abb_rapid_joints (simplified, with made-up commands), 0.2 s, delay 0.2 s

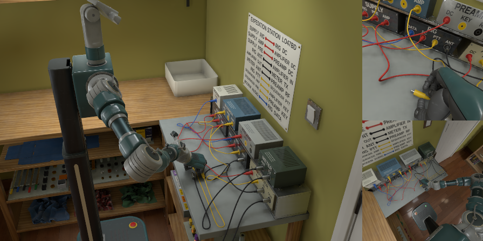R joints 42 68 -85 120 13 -37 91, 421 -155 5, -1 34 -94, 100 1 0, 10, tips 17 29 106, 17 65 108, 6 44 74, -10 40 66, -21 39 59. Torso joints 731. Base. Camera 72 -1411 1031, 19 84 -51, 97 -23 -1
MoveAbsJ [42.1,68.3,-85.4,120.4,13.5,-36.7,91.5], v10, fine, tool0;
g_MoveTo 10.4;
Set_thumb [17.0,29.0,106.0];
Set_index [17.5,65.2,107.6];
Set_middle [5.8,43.8,74.1];
Set_ring [-9.6,40.4,66.2];
Set_little [-21.0,39.0,59.4];
Set_torso [731.4];
Set_base [0.0,0.0,0.0];

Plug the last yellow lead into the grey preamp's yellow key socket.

MoveAbsJ [40.8,67.2,-85.2,118.8,11.9,-35.9,92.2], v40, fine, tool0;
g_MoveTo 10.1;
Set_index [17.4,65.6,107.6];
Set_middle [5.7,43.9,74.3];
Set_ring [-9.6,40.5,65.5];
Set_little [-20.8,38.9,59.5];
Set_base [0.1,0.0,0.0];
